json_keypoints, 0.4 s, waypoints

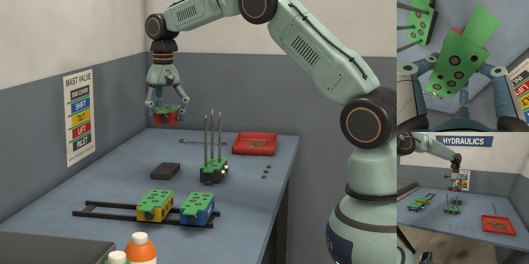R 387 -449 176, 1 -1 -100, 92 -40 1, 45, tips 0 -54 146, 14 12 143, -15 12 143. Base. Camera 583 1232 505, -17 -96 -22, -98 17 0
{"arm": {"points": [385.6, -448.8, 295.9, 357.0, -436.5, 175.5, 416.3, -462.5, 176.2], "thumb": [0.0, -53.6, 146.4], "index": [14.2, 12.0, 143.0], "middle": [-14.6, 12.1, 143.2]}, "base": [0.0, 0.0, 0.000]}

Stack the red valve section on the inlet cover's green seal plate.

{"arm": {"points": [344.5, -422.3, 341.9, 321.8, -412.4, 221.9, 367.1, -432.2, 221.9], "thumb": [0.0, -23.5, 140.5], "index": [13.0, -6.7, 137.0], "middle": [-12.4, -7.7, 137.1]}, "base": [-0.2, 0.2, 0.000]}
